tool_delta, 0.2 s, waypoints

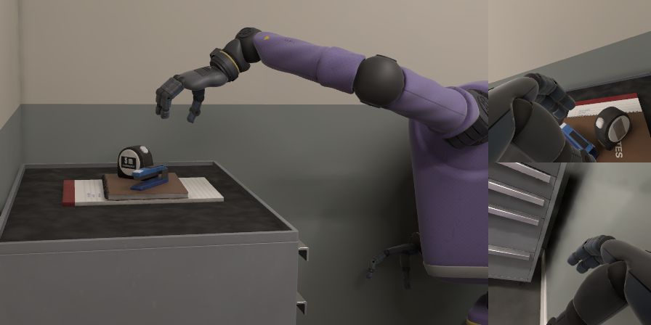R 401 616 1836, -28 91 -31, -95 -21 22, 83, tips 17 -11 104, 26 92 107, 7 92 107. L -130 141 1429, -37 93 9, 70 21 68, 58, tips 17 -3 106, 26 -77 107, 7 -77 107. Camera 1259, 0 16 99, 100 -2 0

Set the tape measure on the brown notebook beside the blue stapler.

R500500500 L456538455499485530499t500500500i500500500m500500500
